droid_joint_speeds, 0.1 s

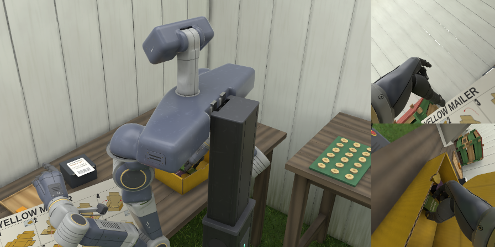R joints -28 -38 72 96 79 -86 -129, 219 -393 821, 36 -10 -93, 28 96 0, 26, tips 14 18 124, 15 73 125, 6 45 63, -10 42 56, -22 42 51. L joints 35 -3 34 130 100 -93 -62, 348 267 1148, 78 -32 -54, -41 38 -83, 72, tips 15 12 123, 15 -106 123, 6 -44 75, -10 -40 66, -21 -39 60. Torso joints 649. Base. Camera -449 925 1904, 40 -77 -50, -88 -47 0

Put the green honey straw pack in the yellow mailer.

[-0.04, -0.33, 0.25, 0.68, 0.31, -0.21, 0.52, 0.68, 0.000, -0.018, 0.001, 0.000, 0.018, 0.000, 0.000, 0.000, 0.000, 0.000, 0.000, 0.000, 0.000, 0.000, 0.000, 0.01, 0.03, 0.01, 0.01, 0.00, -0.02, 0.04, 0.25, 0.000, 0.000, 0.000, 0.000, 0.000, 0.000, 0.000, 0.000, 0.000, 0.000, 0.000, 0.000, 0.000, 0.000, 0.000, -0.008, 0.000, 0.000, 0.00]
